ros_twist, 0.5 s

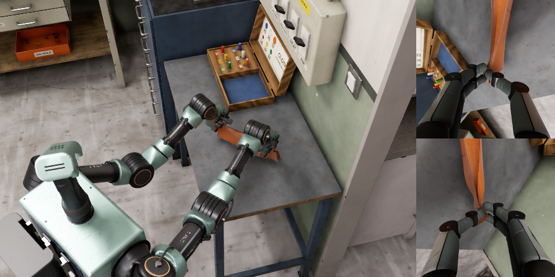R 791 -62 922, 53 9 -85, 83 13 53, 0, tips 0 -10 144, 12 3 146, -12 3 146. L 756 155 923, 53 9 -84, -83 -14 -54, 0, tips 0 8 145, 12 -6 147, -12 -5 147. Base. Camera -145 -682 2267, 45 46 -76, 69 -72 -3

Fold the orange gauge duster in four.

right_twist: {linear: {x: -0.141, y: -0.023, z: -0.110}, angular: {x: -0.08, y: 0.55, z: 0.00}}
right_gripper: {position: 0.000}
right_thumb: {thumb_x: 0.000, thumb_y: 0.000, thumb_z: 0.000}
right_index: {index_x: 0.000, index_y: 0.000, index_z: 0.000}
right_middle: {middle_x: 0.000, middle_y: 0.000, middle_z: 0.000}
left_twist: {linear: {x: -0.142, y: -0.023, z: -0.110}, angular: {x: -0.09, y: 0.56, z: 0.01}}
left_gripper: {position: 0.000}
left_thumb: {thumb_x: 0.000, thumb_y: 0.000, thumb_z: 0.000}
left_index: {index_x: 0.000, index_y: 0.000, index_z: 0.000}
left_middle: {middle_x: 0.000, middle_y: 0.000, middle_z: 0.000}
cmd_vel: {linear: {x: 0.000, y: 0.000}, angular: {z: 0.000}}
